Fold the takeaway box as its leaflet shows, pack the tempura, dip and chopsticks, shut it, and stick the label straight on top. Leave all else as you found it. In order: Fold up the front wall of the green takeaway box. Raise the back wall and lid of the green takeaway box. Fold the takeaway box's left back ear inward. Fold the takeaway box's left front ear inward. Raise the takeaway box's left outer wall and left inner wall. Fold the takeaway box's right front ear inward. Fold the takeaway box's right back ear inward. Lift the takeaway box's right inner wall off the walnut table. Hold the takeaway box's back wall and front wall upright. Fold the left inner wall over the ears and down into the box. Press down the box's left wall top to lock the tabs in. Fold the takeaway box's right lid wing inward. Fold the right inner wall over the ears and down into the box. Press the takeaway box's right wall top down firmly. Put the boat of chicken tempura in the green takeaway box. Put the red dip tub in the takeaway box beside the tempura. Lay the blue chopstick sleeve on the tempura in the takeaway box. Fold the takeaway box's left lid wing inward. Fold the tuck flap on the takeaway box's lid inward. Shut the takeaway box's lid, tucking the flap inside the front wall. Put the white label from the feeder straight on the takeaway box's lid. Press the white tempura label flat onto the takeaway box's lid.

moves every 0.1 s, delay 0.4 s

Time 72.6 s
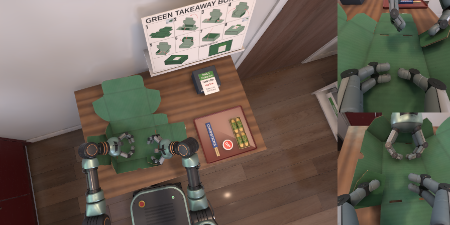C577 R477775266429571498484487598057t500463636i512537637m488537637e533754192 L454783274572567517520503402013t500516630i512485630m488487629e425747186

R534502531496499499500 L499516496m500482512
R527504537494497499500 Lm500481512
R522505542492496498500
R515506540492497498500 Lm500481511
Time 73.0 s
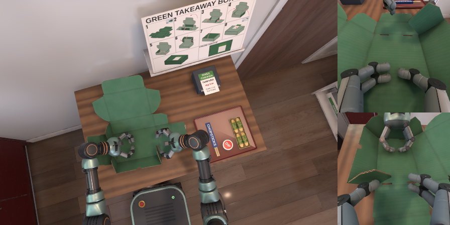C577 R489770275429571498484488598058t500462636i512537637m488537637e547751202 L454783274572567517520503402013t500516630i512485630m488488629e424747186

R509508534494498498500
R504511530495498499500 Lm500480511
R497514525497499499500 Lm500479511
R488515519498500499500
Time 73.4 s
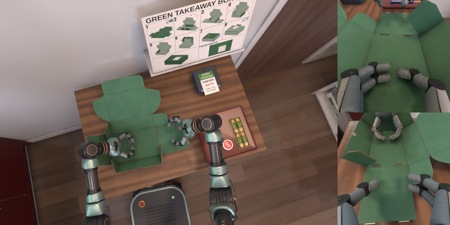C577 R502771290430571489480496598058t500462636i512537637m488537637e552741219 L454783274572567517520503402013t500516630i512485630m488487629e424747186

R480513506
R477509495 Lm500478511
R479506486
R483503478
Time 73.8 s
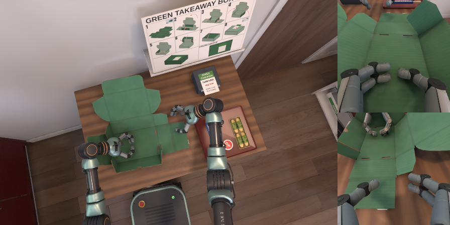C577 R505775302431570481477504597058t500462636i512537637m488537637e547728235 L454783274572567517520503402013t500516630i512485630m488487629e424747186

R485498471i500492501
R484494467i500484501 Lm500477512
R477494468i500478501
R471496471i500471501 Lm500476512
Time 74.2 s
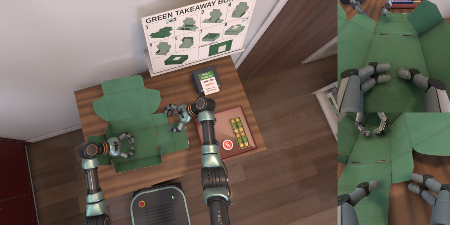C577 R497779303432571482479504598061t500462636i512544637m488537637e542728235 L454783274572567517520503402013t500516630i512485630m488487629e425747186

R466502478i500469500
R466493493i500483499
R468496499
R470499501i500497500
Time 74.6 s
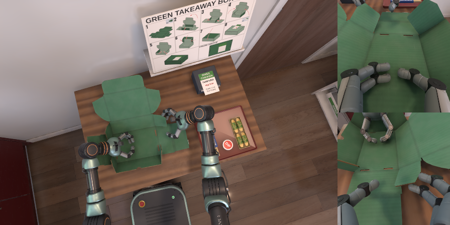C577 R493773294430570487482500598067t500462636i512555636m488537637e543738224 L454783274572567517520503402013t500516630i512485630m488487628e424747186

R474502502i500502500
R479504503i500509501
R484507505i500512501
R488508505i500511501 Lm500478512
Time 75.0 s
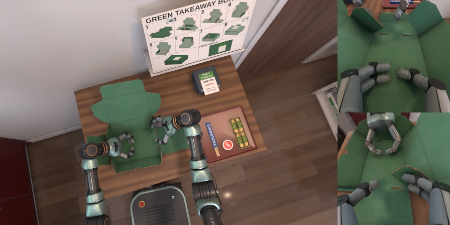C577 R479772288432571481478504597052t500462636i512524636m488537637e533740222 L454783273572567517520503402014t500516630i512485630m488486629e425747186

R493506504
hold
hold
Rm500501501
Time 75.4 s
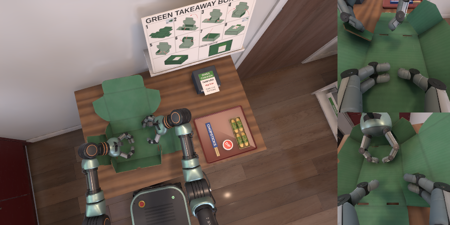C577 R470773288432571481478505597054t500462636i512530637m488536637e527738223 L454783273572567517520503402014t500516630i512485630m488485629e425747186

Lm500479512
R500501502
R500502504m500501500
R500503504
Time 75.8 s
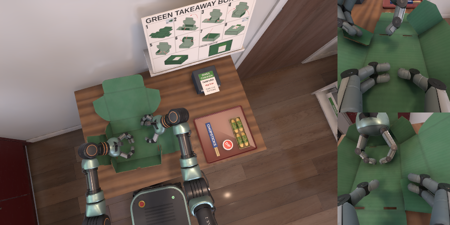C577 R468775289432571481478505597057t500462636i512536637m488536637e526737224 L454783273572567517520502402014t500516630i512485630m488486629e425747186

hold
hold
hold
R503480498503501500500m500502500
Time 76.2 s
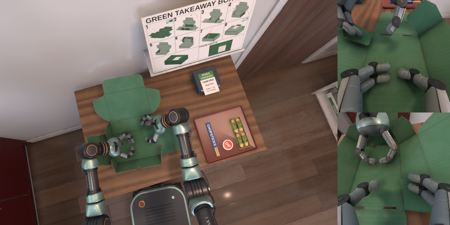C577 R469775289432571481478505597057t500462636i512536637m488537638e526737224 L454783273572567517520503402014t500516630i512485630m488486629e425747186

R507461493505502501500
R512459491507501501500
R516469492508498500500m500499500
R522482494510496499500m500499500
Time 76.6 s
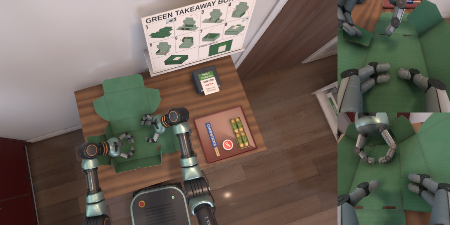C577 R469775290432571481478505597057t500462636i512536637m488537637e526737224 L454783273572567517520503402014t500516630i512485630m488486629e425747186

R528491496512494498500
R531497497513493497500
R532498497513493497500
R532499497513493497500
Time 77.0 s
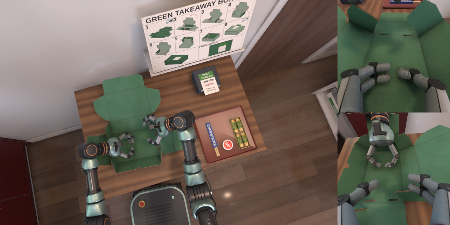C577 R474759286431572489479494597058t500462636i512536637m488538637e529741219 L454783273572567517520503402013t500516630i512485630m488486629e425747186

R531500497513493497500
R528502498513492496500
R523504500512492495500 Lm500478512
R517507502511491494500
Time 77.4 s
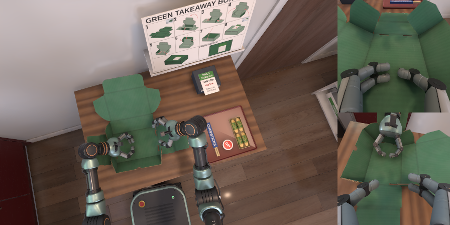C577 R487757284435576498469476592058t500462636i512536637m488537637e540745215 L454783273572567517520503402013t500516630i512485630m488486629e425747186

R512509504510490494500
R509511505510490493500
R508512505510490493500
R508511505510490493500
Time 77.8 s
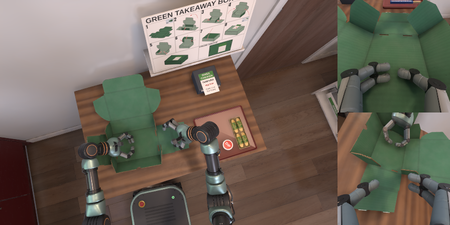C577 R499757283439579506458461582058t500462636i512536637m488537637e551746211 L454783273572567517520503402013t500516630i512485630m488486629e424747186

R509511505510491492500
R509512505510490492500
R508512505510490493500
R508512505510490493500
